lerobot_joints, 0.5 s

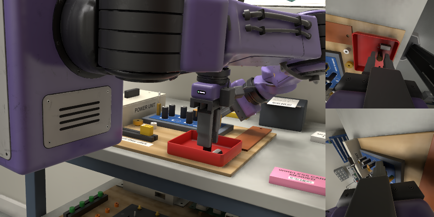R joints 89 26 71 59 -6 -70 21, 610 -42 39, -9 78 -62, 7 -62 -78, 0. L joints 116 -14 61 79 -34 -76 15, 411 -144 48, 1 0 -100, -99 -11 -1, 26. Torso joints 680. Base. Camera -258 -519 288, 78 58 -23, 61 -79 5
{"right_j1.pos": 89.1, "right_j2.pos": 25.9, "right_j3.pos": 70.6, "right_j4.pos": 59.1, "right_j5.pos": -6.0, "right_j6.pos": -70.2, "right_j7.pos": 21.1, "right_grip.pos": 0, "left_j1.pos": 116.5, "left_j2.pos": -13.8, "left_j3.pos": 61.1, "left_j4.pos": 79.1, "left_j5.pos": -33.6, "left_j6.pos": -75.9, "left_j7.pos": 15.4, "left_grip.pos": 28, "t1.pos": 680.2, "forward.pos": 0.0, "left.pos": 0.0, "turn_left.pos": 0.0}

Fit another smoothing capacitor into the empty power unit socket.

{"right_j1.pos": 88.3, "right_j2.pos": 24.9, "right_j3.pos": 70.0, "right_j4.pos": 57.8, "right_j5.pos": -6.8, "right_j6.pos": -69.9, "right_j7.pos": 20.7, "right_grip.pos": 0, "left_j1.pos": 117.5, "left_j2.pos": -12.4, "left_j3.pos": 63.4, "left_j4.pos": 78.8, "left_j5.pos": -32.1, "left_j6.pos": -79.4, "left_j7.pos": 16.1, "left_grip.pos": 28, "t1.pos": 679.5, "forward.pos": 0.2, "left.pos": 0.0, "turn_left.pos": 0.0}
